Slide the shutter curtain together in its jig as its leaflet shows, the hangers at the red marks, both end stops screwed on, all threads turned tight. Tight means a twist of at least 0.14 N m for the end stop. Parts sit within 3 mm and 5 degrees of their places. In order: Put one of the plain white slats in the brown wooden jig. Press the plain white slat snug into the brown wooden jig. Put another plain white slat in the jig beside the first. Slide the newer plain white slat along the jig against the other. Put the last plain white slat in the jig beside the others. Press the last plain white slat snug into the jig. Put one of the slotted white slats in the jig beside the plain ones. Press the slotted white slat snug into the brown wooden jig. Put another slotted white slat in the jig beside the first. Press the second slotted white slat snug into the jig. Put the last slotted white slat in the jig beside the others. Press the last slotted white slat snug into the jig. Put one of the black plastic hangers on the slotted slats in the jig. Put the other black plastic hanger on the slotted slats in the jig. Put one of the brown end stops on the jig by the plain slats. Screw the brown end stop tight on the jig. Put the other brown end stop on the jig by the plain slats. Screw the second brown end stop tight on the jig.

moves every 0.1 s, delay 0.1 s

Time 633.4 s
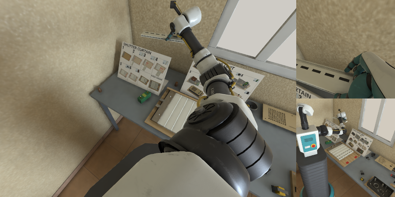C554 R529596440451584524544500590037t515509625i514577625m507545563r490543556l478541551e561584331 E458554

B525536414
B524535415
B523535415
B522534419
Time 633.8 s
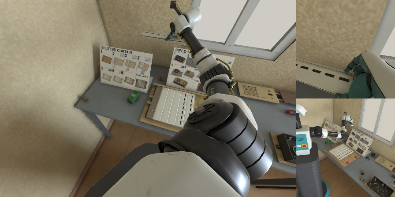C554 R529596440451584524544500590036t515509624i514577625m507545563r490543556l478541551e561584331 E458554

B522533421
B521531425
B519528431
B517527436
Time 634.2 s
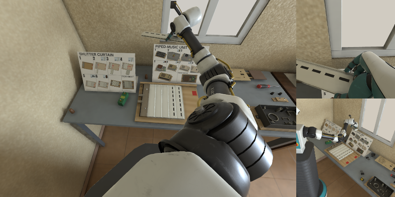C554 R530596440451584524544500590036t515509624i514577625m507545563r490543556l478541551e561584332 E458554

B515523444
B513521450
B511517459
B508514468
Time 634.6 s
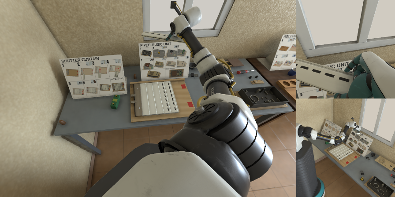C554 R530597440451584524544500590036t515509624i514577625m507545563r490543556l478541551e562584330 E458554

B506510477
B504506486
hold
hold
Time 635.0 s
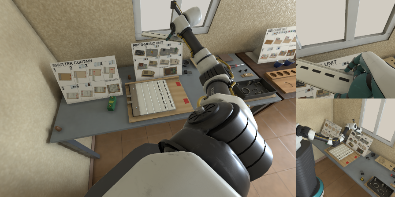C554 R530596441451584524544500590036t515509624i514577625m507545563r490543556l478541551e561584331 E458554

hold
hold
hold
R501504493499504499500
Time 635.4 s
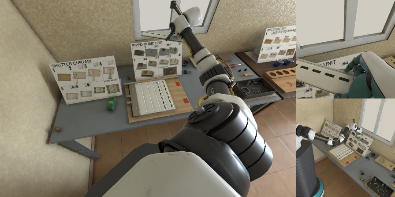C555 R529597440451584524544500590036t515509624i514577625m507545563r490543556l478541551e561584331 E458554

R504513487497509498500
R507523480496514497500
R509528477495517497500
R507525479496514498500
